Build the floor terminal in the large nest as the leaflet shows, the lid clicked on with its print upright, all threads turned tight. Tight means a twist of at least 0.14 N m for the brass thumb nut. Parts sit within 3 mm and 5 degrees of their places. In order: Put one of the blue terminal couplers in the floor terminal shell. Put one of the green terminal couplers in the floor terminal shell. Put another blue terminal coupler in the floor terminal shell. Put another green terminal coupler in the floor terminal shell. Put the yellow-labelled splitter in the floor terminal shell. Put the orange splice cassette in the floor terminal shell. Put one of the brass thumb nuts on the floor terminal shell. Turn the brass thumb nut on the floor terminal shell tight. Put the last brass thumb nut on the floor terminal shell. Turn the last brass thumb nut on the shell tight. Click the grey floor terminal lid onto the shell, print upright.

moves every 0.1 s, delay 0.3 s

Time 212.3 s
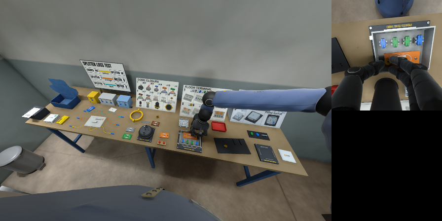C548 R562695358500600500404500526011t500483677i515516678m485516678e649566314

R499508500e501512498
R499508500500499500500e500515498
R499506499
R499505499
R499504499
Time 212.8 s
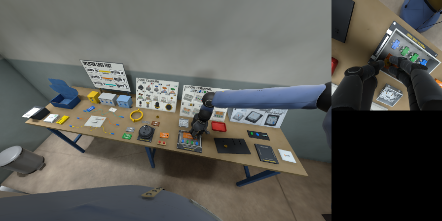C548 R562696358500600500405500468011t500483677i515516678m485516678e648564316

R499502499
hold
hold
Rm500501501
Ri500495500
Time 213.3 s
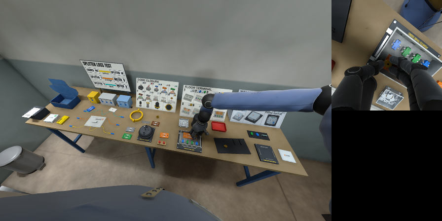C548 R562699358500600500405500468011t500482677i515516678m485516678e648567315

hold
Ri500495500
Ri500494500
Ri500493499m500500499
Ri500496499m500498499
Rt500511496i500491496m500491497
Rt500519492i500485493m500485495
Rt500525488i500480490m500481492
Ri500481491
R499499500500510500500
